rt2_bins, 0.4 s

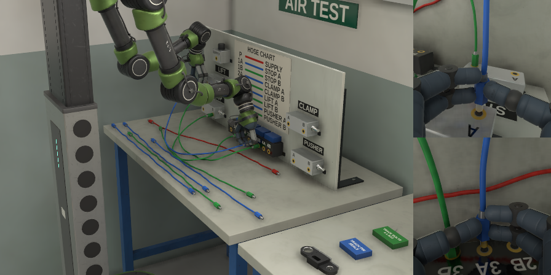R 542 -88 886, 0 12 -99, -7 99 12, 3, tips 0 -9 127, 12 11 131, -12 12 132. L 542 304 1037, -1 -27 -96, 0 96 -27, 3, tips 0 10 126, 12 -9 131, -12 -12 131. Base. Camera -659 -2025 1776, 44 83 -35, 88 -47 -1

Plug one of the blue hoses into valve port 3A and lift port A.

0 134 129 128 128 128 128 255 128 128 128 128 128 128 128 128 128 134 129 128 128 128 128 255 128 128 128 128 128 128 128 128 128 128 128 128
